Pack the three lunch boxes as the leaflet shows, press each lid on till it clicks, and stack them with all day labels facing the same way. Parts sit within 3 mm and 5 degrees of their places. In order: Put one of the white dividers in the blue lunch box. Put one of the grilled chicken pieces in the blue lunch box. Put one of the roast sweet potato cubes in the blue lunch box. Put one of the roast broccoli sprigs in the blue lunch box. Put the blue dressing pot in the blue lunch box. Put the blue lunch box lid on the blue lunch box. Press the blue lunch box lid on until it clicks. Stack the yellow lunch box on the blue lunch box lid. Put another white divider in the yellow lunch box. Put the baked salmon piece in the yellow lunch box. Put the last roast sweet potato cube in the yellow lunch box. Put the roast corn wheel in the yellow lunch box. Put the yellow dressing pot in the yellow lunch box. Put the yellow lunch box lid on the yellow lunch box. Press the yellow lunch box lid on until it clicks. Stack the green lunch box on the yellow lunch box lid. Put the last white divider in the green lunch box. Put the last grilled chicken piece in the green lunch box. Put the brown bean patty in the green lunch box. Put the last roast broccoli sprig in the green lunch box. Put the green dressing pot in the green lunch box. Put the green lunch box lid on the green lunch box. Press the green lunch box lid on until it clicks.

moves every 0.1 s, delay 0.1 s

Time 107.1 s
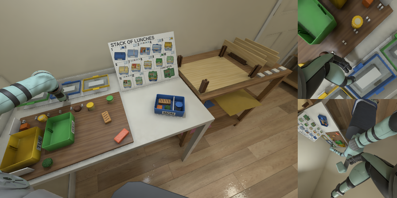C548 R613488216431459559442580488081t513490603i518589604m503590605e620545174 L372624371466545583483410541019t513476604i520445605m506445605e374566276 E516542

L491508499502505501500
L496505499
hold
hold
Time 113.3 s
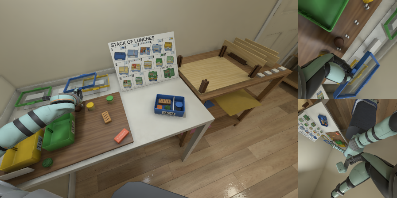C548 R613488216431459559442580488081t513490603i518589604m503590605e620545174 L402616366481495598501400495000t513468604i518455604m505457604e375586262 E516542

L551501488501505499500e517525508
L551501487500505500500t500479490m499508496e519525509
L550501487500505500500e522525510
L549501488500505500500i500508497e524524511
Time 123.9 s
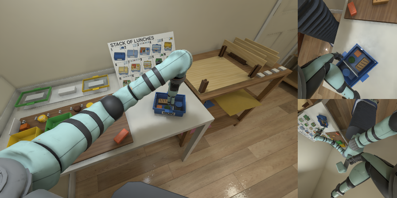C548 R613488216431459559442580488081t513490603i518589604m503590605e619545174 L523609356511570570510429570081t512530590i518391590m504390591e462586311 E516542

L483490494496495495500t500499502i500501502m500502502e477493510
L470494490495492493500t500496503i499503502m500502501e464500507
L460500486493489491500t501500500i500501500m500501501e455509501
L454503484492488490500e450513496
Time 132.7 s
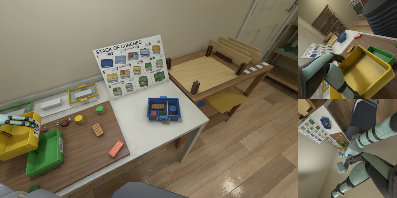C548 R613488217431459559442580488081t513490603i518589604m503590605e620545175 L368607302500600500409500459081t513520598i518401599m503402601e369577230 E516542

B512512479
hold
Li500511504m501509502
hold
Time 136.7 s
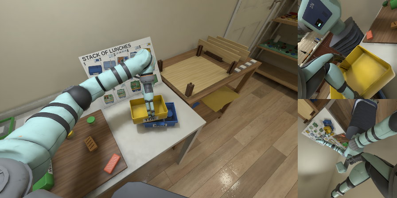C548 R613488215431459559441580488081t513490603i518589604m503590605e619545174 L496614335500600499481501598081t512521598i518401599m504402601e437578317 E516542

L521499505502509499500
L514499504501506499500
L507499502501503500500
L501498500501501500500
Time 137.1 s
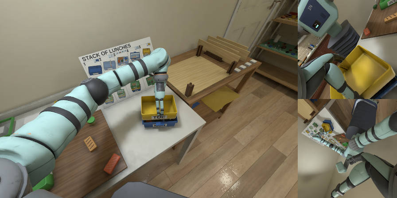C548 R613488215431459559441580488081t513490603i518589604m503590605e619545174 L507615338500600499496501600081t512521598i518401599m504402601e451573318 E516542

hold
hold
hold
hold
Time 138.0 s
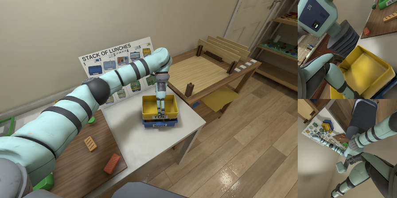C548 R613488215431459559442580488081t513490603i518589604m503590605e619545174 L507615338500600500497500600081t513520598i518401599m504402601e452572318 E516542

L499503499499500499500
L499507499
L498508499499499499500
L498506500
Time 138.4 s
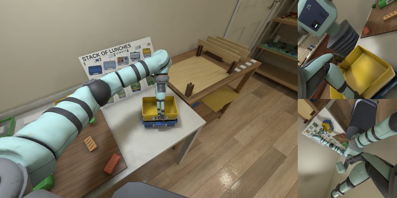C548 R613488215431459559441580488081t513490603i518589604m503590605e619545174 L507618338501600499496501600081t513520598i518401599m504402601e452574318 E516542

L499505500
L499505499t498492504i500507503m500507502
L499503498t500497501i500502501m500503501
Lt501500500i500499500m500499500
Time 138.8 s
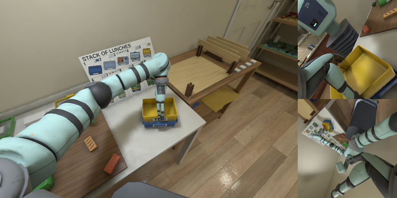C548 R613488215431459559442580488081t513490603i518589604m503590605e619545174 L507620338501600499496501600081t512521598i518401599m504402602e453576317 E516542

Lt500501499i500498499m500498499
Lt501502498i500499498m500498498
Lt500503498i500499498m500498498
Lt498506495i500495495m500494494
Lt499505496
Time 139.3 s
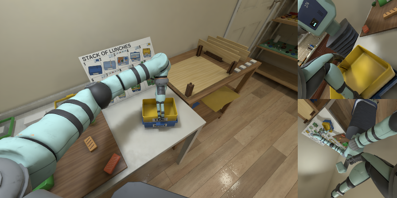C548 R613488216431459559442580488081t513490603i518589604m503590605e619545174 L507621338501600499496501600081t513523596i518399597m504399600e453576317 E516542

Li500497497
Lt501500500i500499500
hold
Lm499500500
hold
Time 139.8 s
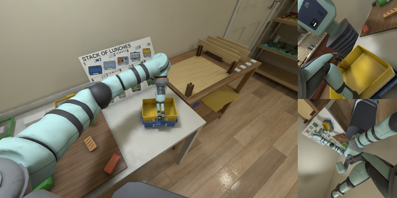C548 R613488216431459559442580488081t513490603i518589604m503590605e619545174 L507621338501600499496501600081t513527593i518394594m504394595e453576317 E516542

hold
L499491499
L499482500
L498476499m500501500
L498474499
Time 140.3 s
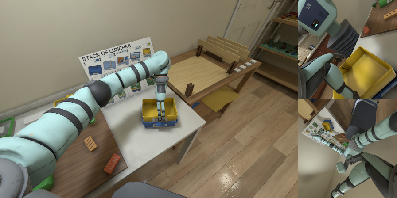C548 R613488215431459559442580488081t513490603i518589604m503590605e619545174 L507617338501600499496501600081t513527593i518394594m503394595e452574318 E516542

L499477499
L498481500
L498489500
L499496500
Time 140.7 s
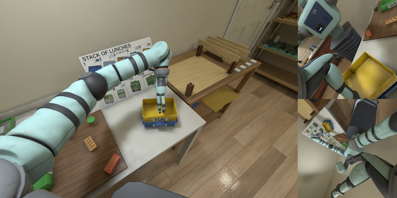C548 R613488215431459559442580488081t513490603i518589604m503590605e619545174 L507608338501600499496501600081t513527593i518394594m503395595e451568320 E516542

hold
hold
hold
hold
B501498504
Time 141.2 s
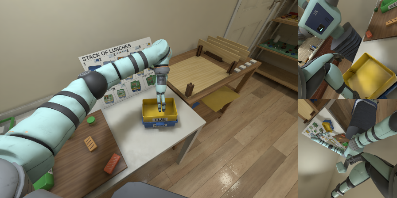C548 R613488215431459559442580488081t513490603i518589604m503590605e619545174 L507607338501600499496501600081t513527593i518394594m503395595e451567320 E516542

B503493515
B505485531
L501499500501500500500 B508477545
B510471557
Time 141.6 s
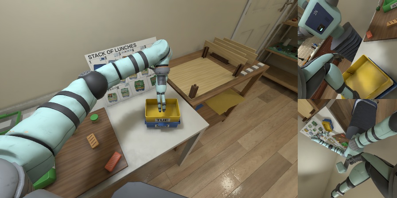C548 R613488216431459559442580488081t513490603i518589604m503590605e619545172 L508607339502600499496501600081t513527593i518394594m503395595e453567321 E516542

L502499499500500500500 B512468565
B513467568
L498499500 B512467567
B511469562
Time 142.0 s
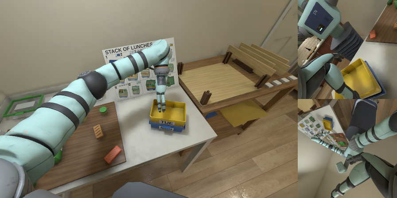C548 R613489216431458559441580488081t513490603i518589604m503590605e615545171 L507607339501600499496501600081t513527593i518394594m503395595e451567321 E516542

B509474553
B507481540
B504488524
hold
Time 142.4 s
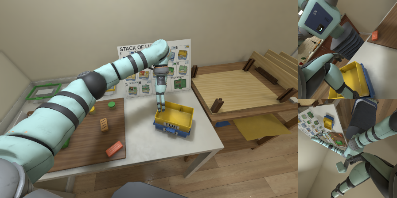C548 R613488215431459559441580487081t513490603i518589604m503590605e617545173 L506607338501600499496501600081t513527593i518394594m503395595e449567320 E516542

hold
hold
hold
hold
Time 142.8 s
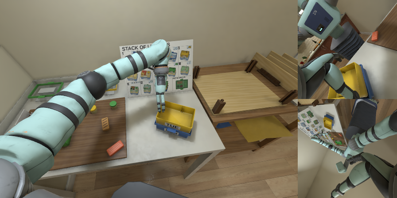C548 R613488215431459559442580488081t513490603i518589604m503590605e620545174 L507607338502600499496501600081t513527593i518394594m503395595e451567320 E516542

hold
hold
hold
hold
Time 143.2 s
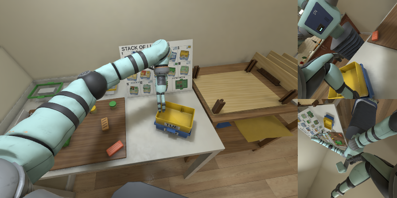C548 R613488215431459559441580488081t513490603i518589604m503590605e619545174 L507607338501600499496501600081t513527593i518394594m503395595e450567320 E516542

Lt500499501i500502501m500500501
Lt500495504i500506505m501503503
Lt500490507i501509507m502508507
Lt499486509i502514509m502513509
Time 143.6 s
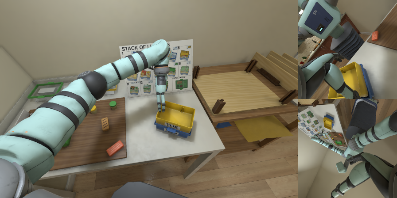C548 R613488215431459559442580488081t513490603i518589604m503590605e619545174 L507607338501600499496501600081t513525595i518397596m504396596e451567320 E516542

Lt501488507i502512507m501513508
Lt502492504
Lt500496502
hold
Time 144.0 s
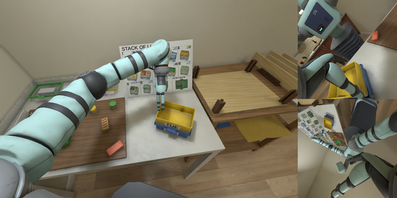C548 R613488215431459559442580488081t513490603i518589604m503590605e619545174 L507607338501600499496501600081t514512603i520410604m505409605e451567320 E516542

Lt499498500i500504501m500502500
L497495498500497500500t499494501i500510501m500507500
L493491497500494500500t500489501i500514501m500512500
L484493494500490500500t500485501i500513500m500512500
L476497490500486500500t500487500i500512500m501512500
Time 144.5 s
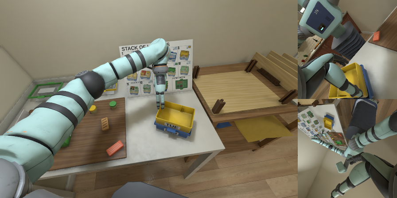C548 R613488215431459559441580488081t513490603i518589604m503590605e619545174 L506605338501600499491501600075t513505604i520420605m505416605e448567320 E516542

L471500488500484500500t500488500i500512500m501512500
L468502487499482500500t500487500i500512500m500512500
L468503487499482500500t500487500i500512500m500512500
L469503487499482500500t500489500i500510500m500512500
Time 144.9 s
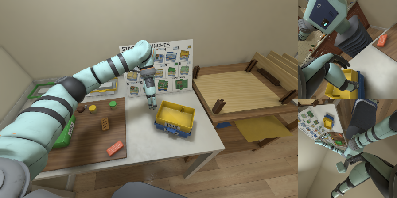C548 R613488215431459559442580488081t513490603i518589604m503590605e619545174 L495606333501600500468500595044t513490604i520435605m506431605e429572318 E516542

L469503487499482500500t500491500i500506500m500511500
L468503488499482500500t500497500i500504500m500506500
L468503488499482500500t500497500m500504500
L469504487499482500500t500498499i499502499m500502499e462506475
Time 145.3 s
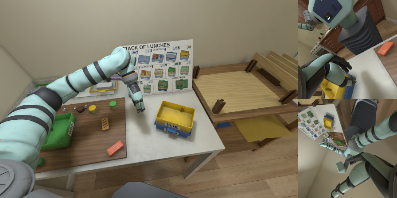C548 R613488216431459559441580488081t513490603i518589604m503590605e619545174 L481607328501600501443500582022t513478605i520444605m505444606e410575310 E516542

L469504487499482500500t500501500i499500500m500501500
L469503488500482500500t500498500i500501500m500502500
L469503488500482500500t501493499i500504500m500504499
L469503487499482500500t500499500i500499500m500499500
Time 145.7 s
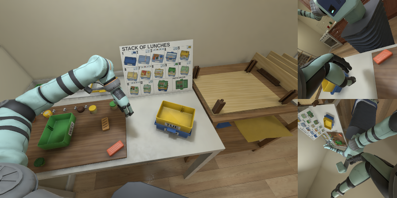C548 R613488216431459559442580488081t513490603i518589604m503590605e619545174 L468609323501600501422500563020t513478604i520446605m505446605e393576298 E516542

L469503487499482500500i500499500m500499500
L469503488499482500500
L469503488500483500500t500501500m500499500
L469503487500483500500e476483461
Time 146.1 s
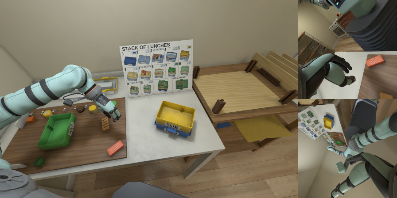C548 R613488216431459559442580488081t513490603i518589604m503590605e620545174 L455611318501600501408501539018t513476604i520446605m506446605e379571283 E516542

L469503487499482500500
L469504487499482500500
L470504487499482501500
L470504487499482501500
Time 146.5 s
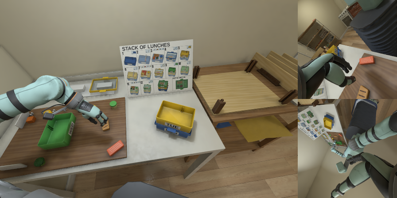C548 R613488216431459559442580488081t513490603i518589604m503590605e620545174 L442613313502600501401501513018t513476604i520446605m506445605e369563265 E516542

L469504487500482500500
L469503488500482500500
L469503487499482501500
L468504487499482501500
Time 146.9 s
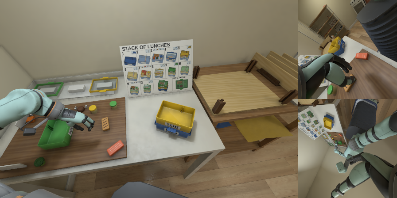C548 R613488216431459559442580488081t513490603i518589604m503590605e620545174 L429614308502600501401502485018t513476604i520446605m506445605e365564246 E516542

L469504487499481501500
L469504487499481501500
L469504488499482501500
L470504488500482500500
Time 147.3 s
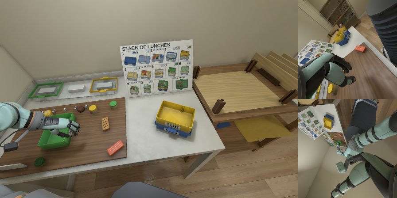C548 R613488216431459559442580488081t513490603i518589604m503590605e620545174 L415616302501600501409501458018t513476604i520446605m506445605e366566228 E516542

L470504488500482500500e511508467
L470504488499482501500e513514468
L470503488499482501500e515516471
L469503488500482500500e518520473
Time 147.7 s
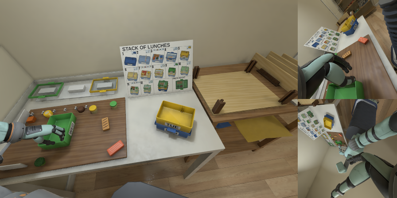C548 R613488216431459559442580488081t513490603i518589604m503590605e620545175 L402618297500600501424501435018t513476604i520446605m506445605e371570213 E516542

L469503488500482500500e517515475
L470504488500482500500e516513480
L470503489499482501500e517517482
L470504489499482501500e516515485
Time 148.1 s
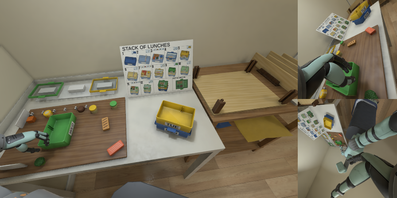C548 R613488216431459559442580488081t513490603i518589604m503590605e620545175 L388620292501600501445501417018t513476604i520446605m506445605e379577202 E516542

L470504489500482500500
L470503489500482500500
L470503489499482501500
L469503489500482501500e512512493
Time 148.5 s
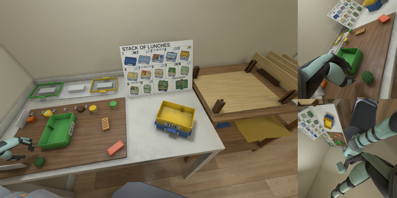C548 R613488216431459559442580488081t513490603i518589604m503590605e620545175 L375622287501600500470501405018t513476604i520446605m506445605e384581196 E516542

L470503489500482500500e513517496
L471504489500482500500e509509496
L474503490499485501500e506504496
L479502492499487501500e503503499
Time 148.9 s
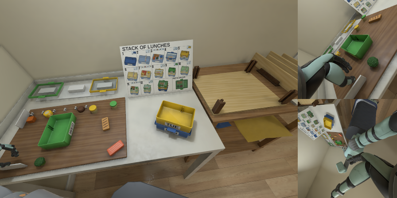C548 R613488216431459559442580488081t513490603i518589604m503590605e620545175 L362624282501600500497501400018t513476604i520446605m506445605e389586193 E516542

L485501495500490500500e503501497
L490500497500494500500
L494500499500497501500
L497500500
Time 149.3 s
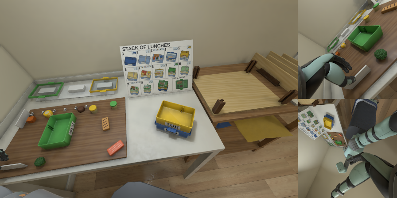C548 R613488216431459559442580488081t513490603i518589604m503590605e620545175 L355625279501600500512500401018t513476604i520446605m506445605e390586192 E516542

hold
hold
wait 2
L501499501
L501499502
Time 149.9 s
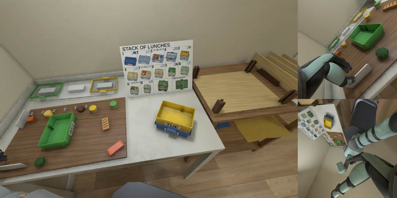C548 R613488216431459559442580488081t513490603i518589604m503590605e620545175 L354625279500600500513500401018t513476604i520446605m506445605e390586192 E516542

hold
hold
L500506500
L500513500
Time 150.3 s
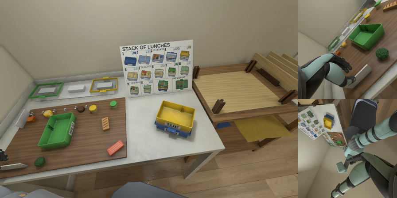C548 R613488216431459559442580488081t513490603i518589604m503590605e620545175 L354625279500600500513500401018t513476604i520446605m506445605e390586193 E516542

L500515500
L500514501
L500512501
L500509500
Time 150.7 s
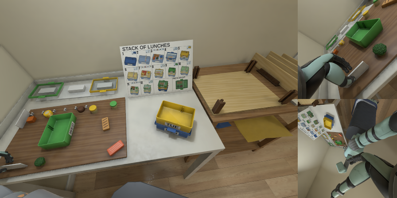C548 R613488216431459559442580488081t513490603i518589604m503590605e620545175 L354632279500600500513500401018t513476604i520446605m506445605e392590193 E516542

L500504500
hold
hold
Lt500496500i500505500m500505500
hold
